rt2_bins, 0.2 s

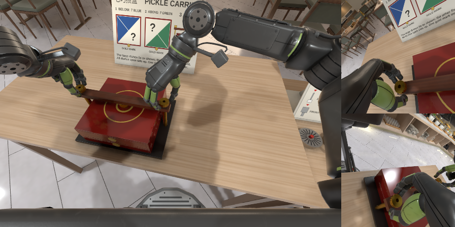R 381 20 156, 1 -1 -100, -50 86 -1, 35, tips 15 22 124, 24 71 125, 7 72 126, -10 40 66, -21 39 60. L 437 295 157, -1 -2 -100, -98 -17 1, 34, tips 15 -22 124, 24 -72 126, 6 -71 125, -10 -40 66, -22 -39 59. Base. Head 0 55. Camera 94 2 505, 57 0 -82, 0 -100 0

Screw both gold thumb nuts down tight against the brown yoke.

0 129 128 128 127 129 207 163 128 128 128 128 128 128 128 128 128 128 128 128 128 128 128 128 127 128 129 127 209 163 128 128 128 128 128 128 128 128 128 128 128 128 128 128 128 128 128 128 128 128
